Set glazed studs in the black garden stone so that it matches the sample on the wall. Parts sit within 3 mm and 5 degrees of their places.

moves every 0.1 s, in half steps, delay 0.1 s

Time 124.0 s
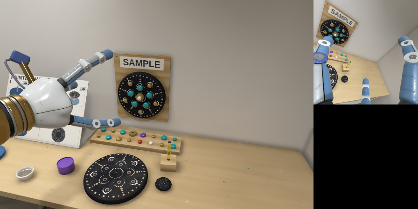C526 R472539349553507585585488448142t500418647i571541647m429541647e362520274

hold
B501497501
B505488502
B510476504
B515464506
B520454508
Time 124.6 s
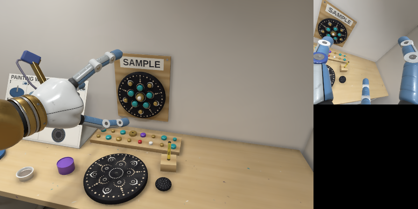C526 R478539349552507585585488449142t500418647i571541647m429541647e367520273

B523447509
B525443509
B526440510
B526440510
B524443510
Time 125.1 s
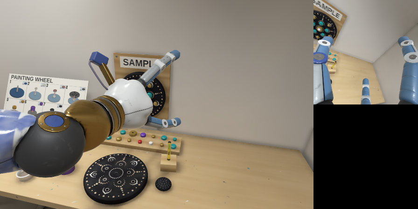C526 R507539350549507587587488452142t500418647i571541647m429541647e397520270

B521450508
B518458507
B514469505
B509480503
hold
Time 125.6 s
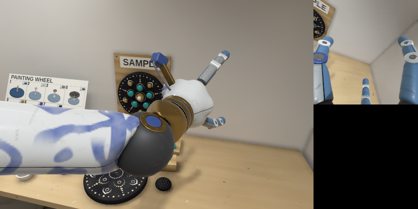C526 R530539351547507588588489454142t500418647i571541647m429541647e424520269

hold
hold
hold
hold
hold
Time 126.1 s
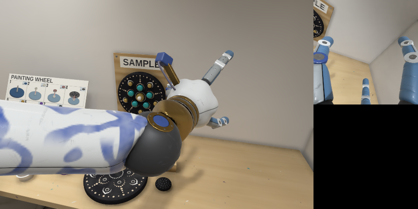C526 R531539351547507588588488454142t500418647i571541647m429541647e426520269

hold
hold
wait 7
R499512513492496497500t500504500i497498500m503498500
R496524527482492493500t500509500i492495500m508495500
R490540544472486489500t500512500i490494500m510494500
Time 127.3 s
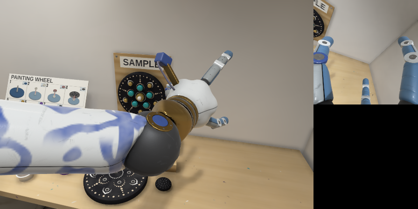C526 R530540352546508588588487455142t500419647i570540647m430540647e427520269

R484552555463482483500t500510500i491495500m509495500
R480566562456476479500t500508500i491495500m509495500
R477572565452472474500t500506500i491495500m509495500
R474572565451470470500t500505500i491495500m509495500
R473570564452468469500t500506500i491495500m509495500
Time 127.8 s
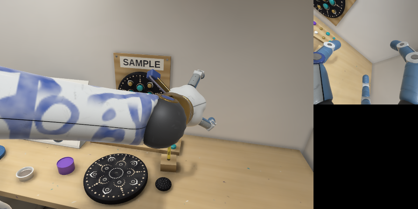C526 R526555366534532589590460480113t500434647i556532647m444532647e434515276

R472568559455466466500t500507500i491495500m509495500
R472566556458464466500t500507500i490495500m510495500
R470562552459462465500t500508500i490494500m510494500
R469558551462460465500t500508500i490494496m510494496
R466554551465460465500t500508499i490494491m510494491
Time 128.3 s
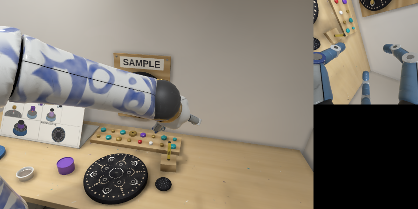C526 R519574382522558579572436527086t500444647i542525647m458525647e444512285

R466550551468458462500t500508500i490494488m510494488
R466548551470456462500t500510496i492495489m508495489
R465546552473456462500t500512492i496498494m504498494
R459544552475454460500t500512489i498499497m502499497
R455542554476452462500t500510491
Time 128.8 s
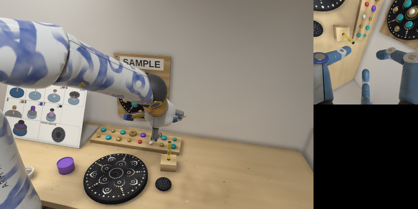C526 R510587395517573567529432567054t500459643i528516634m472516634e451510296

R453540555479452462500t500509498i492495496m508495496
R450538555482452462500t500497504i499500500m501500500
R445536555486450463500t500498500i501500500
R439534555487446465500t500501496i500500501m500500501
R436534555487446465500t500501496i502501501m498501501
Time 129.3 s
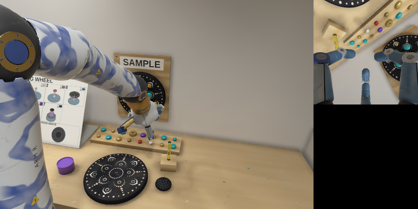C526 R497598410516579560474445579045t500466639i525514632m475515632e457511307

R431532555490448465500t500502496
R433530546494454472500m498501500
R442524538497460477500
R459518527497470483500
R470512518497480489500
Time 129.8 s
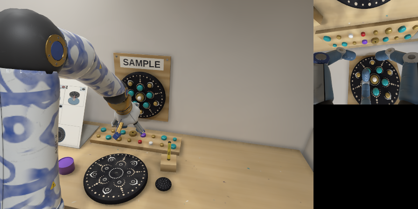C526 R480606423512580559429465561045t500469632i527515633m473515633e460513318

R483506508500490494500
hold
hold
hold
hold
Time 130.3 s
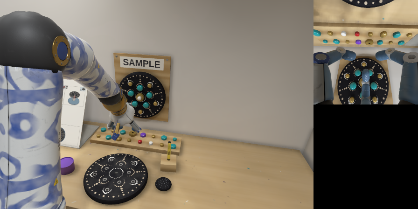C526 R476608425511580560422470555046t500469632i527515633m473516633e459514320

hold
R497504506496496499500t500500501i499500500
R496512510490490496500t500503500i494497498m505497498
R494516514486484491500t500501500i498499500m502499500
R493518516483482491500t500501499i497498498m503498499
R491522520479478490500t500501500i501500501m500500501
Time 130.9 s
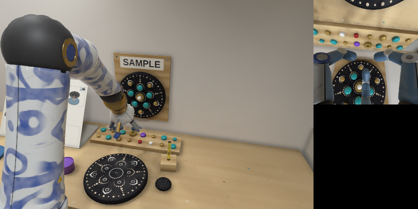C526 R475611427510583554416477550040t500471633i523514632m476514632e461515324

R491526520476474490500
R490526521475470489500
R490524521476470490500
R490526521475470491500
R493526521476470493500
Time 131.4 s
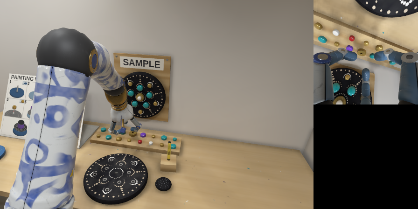C526 R472617432507593537405494531040t500472632i524514633m476514633e465520336

R493526521477470494500
R491526520476468496500
R490526521477468497500
R490528521479468499500
R491528520477468500500
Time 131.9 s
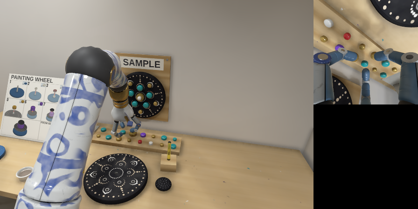C526 R470625437503598517400503504040t500472632i524514633m476514633e470530350

R493526518477470500500
R493524516482474501500
R493520513487480501500
R496518510493488501500
R496516510496494501500
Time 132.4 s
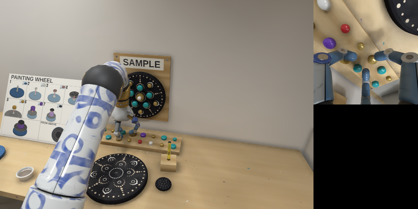C526 R468631440500600501402500480040t500472632i524514633m476514633e472543362

R497510506
hold
hold
hold
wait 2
R500498500
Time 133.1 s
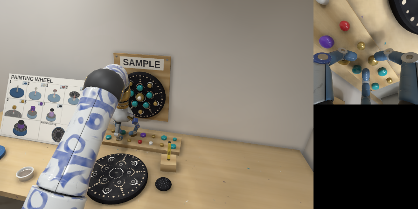C526 R468633441500600500402500479040t500472632i524514633m476514633e472545364

R501498501
hold
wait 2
R501502499
R501506499
R501510499
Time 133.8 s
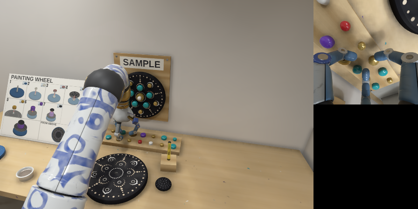C526 R468633442500600500402500479040t500472632i524514633m476514633e472546364

R499512499
R500512500
R500512500
R501512499
R501510499
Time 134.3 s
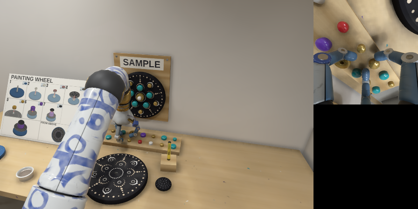C526 R468636441500600500402500479040t500472632i524514633m476514633e472547365

R500510500
R500510500
R500510500
R500508500
R500498500
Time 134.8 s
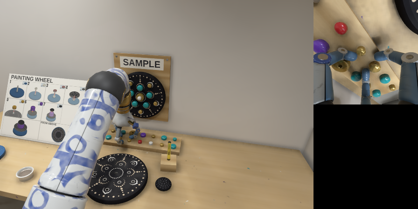C526 R468638441500600500402500479040t500472632i524514632m476514632e472547365

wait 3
R500500500
hold
hold
R500500497
R499502493500498500500
R497502486500496500500
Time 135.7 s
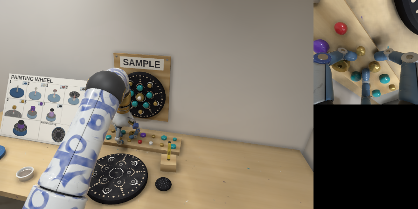C526 R468638441500600500402500479040t500472632i524514633m476514632e472547365

R496502482500494500500
R496502476499494499500i501501500
R496502473499494499500t500501500
R496502473499492501500
R496502473499492501500m502502500
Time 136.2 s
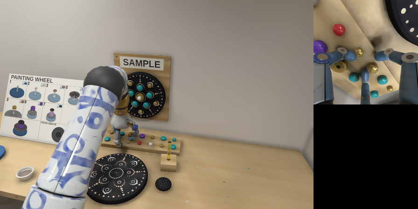C526 R467638437501600500404501473041t500471633i524514633m475513632e472544362

R496502476500494500500
R496502479500496500500
R499500484
Rt500502500
R500494500m502502500
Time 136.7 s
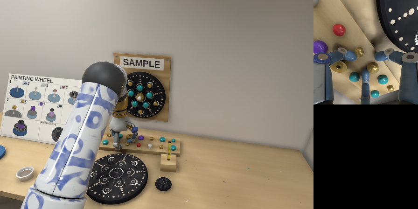C526 R466638432500600501405500469041t500472632i525514632m475514632e473540359

R501486507499502501500
R500474506
R500468503t500499500m500499500
R500478500
hold
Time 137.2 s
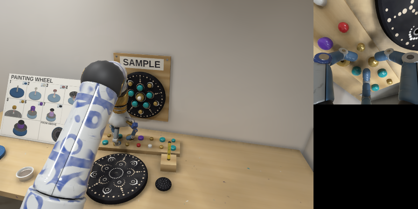C526 R466633433500600500405500470040t500473632i525514632m476515632e473539358

hold
R503494503500506500500t500498500i501500500m498500500
R504490504500514500500t500497500i502501500
R504486507499520499500m498501500
R504486507499526499500t500499500
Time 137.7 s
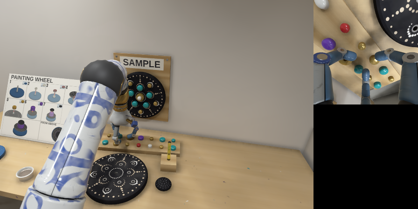C526 R467632434500600500403500476043t500470633i526515632m475515632e473539358

R506486511500532500500
R510488513501536499500
R513490516501536499500
R511494517500538500500
R511498517500538500500
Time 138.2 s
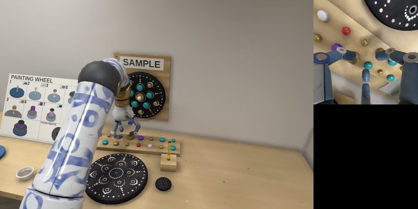C526 R469628437500600500400500506045t500470633i527515633m474515633e471540359

R511504517500536500500
R513506516500536500500
R511508517500538500500
R511510517500538500500
R510510516501534499500
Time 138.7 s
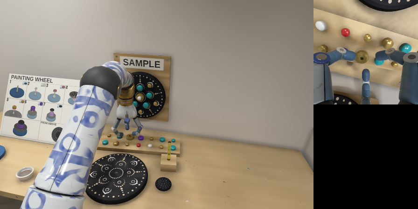C526 R472630441500600500408500539045t500470633i527515633m474515633e470544363

R510512510501530499500
R506510509500524500500
R504510507500516500500
R504510507500508500500
hold
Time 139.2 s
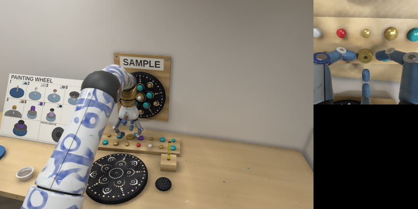C526 R474633444500600500419500558045t500470633i527515633m474515633e469547366

hold
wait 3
R500502500
R500506497
R500510497
R500510497500502500500
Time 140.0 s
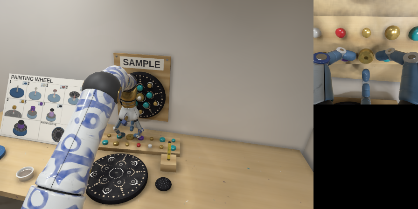C526 R474634444500600500419500559045t500470633i527515633m474515633e469548366

R499510499
R499512499
R499512499
R500512500
R500510500
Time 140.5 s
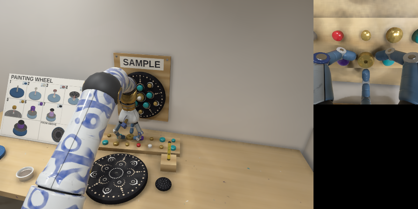C526 R474637444500600500420500559045t500470633i527515633m474515633e469549367

R500510500
R501508499
R501510499
R500500500t500499500i498499500m501499500
R500498500t500503499i495497499m504497499
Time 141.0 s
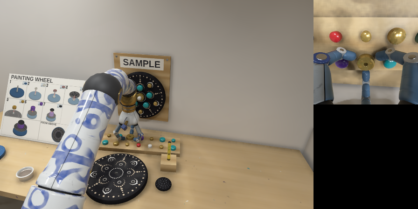C526 R474639444500600500419500559045t500470632i527515632m474516632e470549367

Rt500505498i493496497m506496497
Rm506497498
Rt500504499i495497498m506496498
hold
Ri495498499
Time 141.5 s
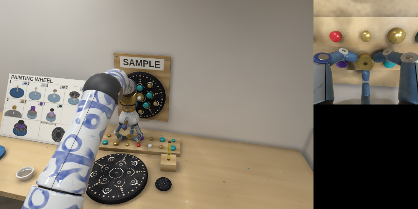C526 R474638444500600500419500559035t500474631i522512630m478513631e470549367

Rt500505498i492496497m509496496
Rt500506498i491495496m510495496
hold
Rm510495495
hold
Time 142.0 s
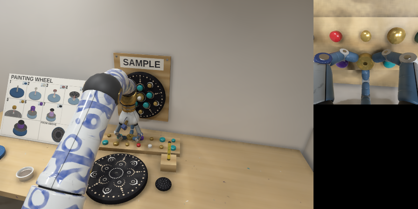C526 R474638444500600500419500559033t500475631i520512631m479512631e469549367

hold
R501496499
R501490499
R501482499
R499476496
R494472477504500499500
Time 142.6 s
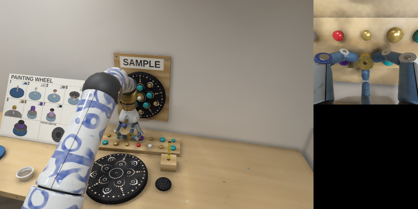C526 R474636444500600500419500559032t500475631i520511631m479512631e469549367

R493470456510500499500
R490466431520500497500i492497496
R489466412527500496500
R486470398530500496500
R488478391525502497500
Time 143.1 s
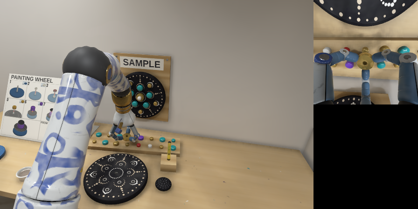C526 R472628429503599516419493559032t500475631i520511631m479512631e468530350

R489490390508502500500
R490500391487500501500
R490514397473500504500
R492522404466502506500
R493526419469500506500
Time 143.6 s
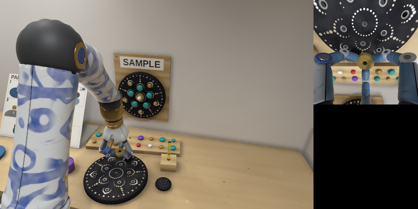C526 R469628401502599515420493560032t500475631i520511631m479512631e463516328

R495526438476500504500
R496522456484500501500
R499514473
R499506487496500501500
hold
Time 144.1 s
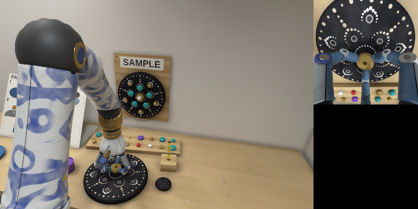C526 R468633388500600501420500560032t500475631i520511631m479512631e463516327

hold
R500500500
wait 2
R500502500
hold
R500500500
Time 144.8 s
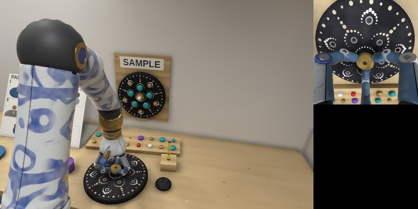C526 R468633388500600500420500561032t500475631i520511631m479512631e463516328

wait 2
R500502500
R500506500
R500510500
R500510500
R500510500
